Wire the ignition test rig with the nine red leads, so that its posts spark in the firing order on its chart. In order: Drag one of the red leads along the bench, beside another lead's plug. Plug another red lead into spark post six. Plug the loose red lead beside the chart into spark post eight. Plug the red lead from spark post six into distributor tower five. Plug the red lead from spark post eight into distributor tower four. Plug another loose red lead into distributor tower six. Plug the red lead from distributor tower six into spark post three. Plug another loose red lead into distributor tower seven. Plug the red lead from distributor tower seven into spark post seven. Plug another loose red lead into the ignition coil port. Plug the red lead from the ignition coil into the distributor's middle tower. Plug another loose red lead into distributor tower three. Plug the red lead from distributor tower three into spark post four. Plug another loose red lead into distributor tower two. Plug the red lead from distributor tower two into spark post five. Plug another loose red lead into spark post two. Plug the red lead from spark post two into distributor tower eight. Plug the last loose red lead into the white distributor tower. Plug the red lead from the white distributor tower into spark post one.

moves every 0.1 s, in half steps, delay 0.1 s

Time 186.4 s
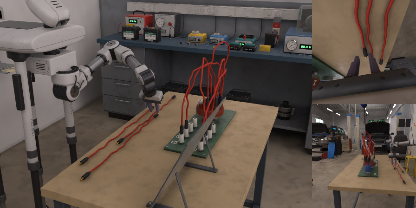C522 R501683688518589541407502538026e444615739

R498500511510510498500
hold
R500500503
hold
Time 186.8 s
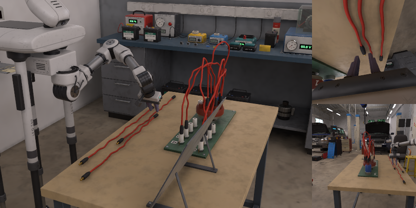C522 R501683690522587545410500543026e442613739

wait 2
R504516504
R507532507500498500500
R510540509
R509536511
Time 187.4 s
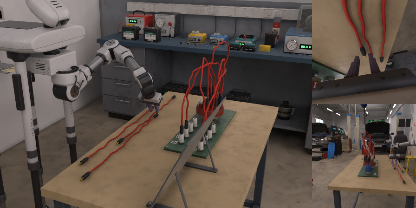C522 R501686691521587545410500543026e443614739

R509528511
R505522510
R503512506
hold
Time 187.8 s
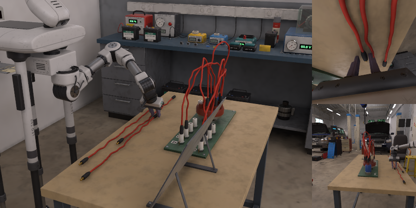C522 R503692693521587545409500542026e444617740

hold
R500500500500500500474
hold
hold
hold
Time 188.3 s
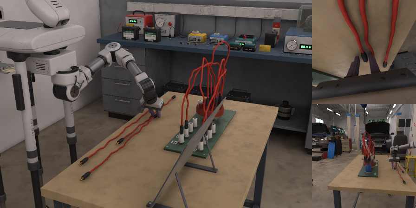C522 R503692693521587545409500542026e444618740

hold
hold
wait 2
R499492499494496503500
R500482497487494505500
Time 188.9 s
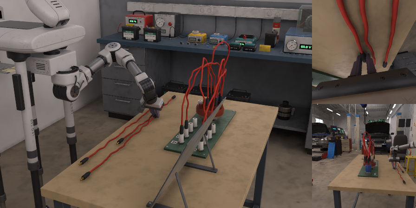C522 R503692693521587545409500542014e444618740

R500472497480490506500
R503468497473486508500
R511468497468482511500
R521470498465482511500
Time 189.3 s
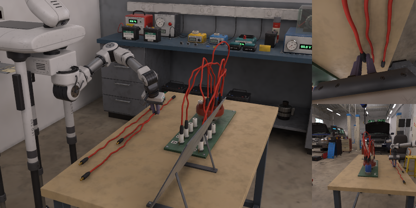C522 R503687693514593533406501535014e441618743

R530472500464482510500
R533474503464482510500
R537474501464480510500
R540474498465478509500
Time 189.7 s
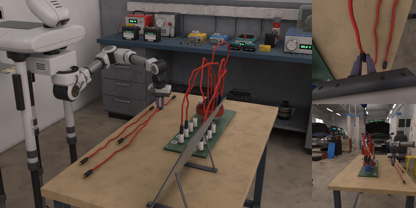C522 R509681693504599509403501522014e439623746

R541472497466476504500
R544470497466476501500
R547468497467474500500
R551468495467472500500
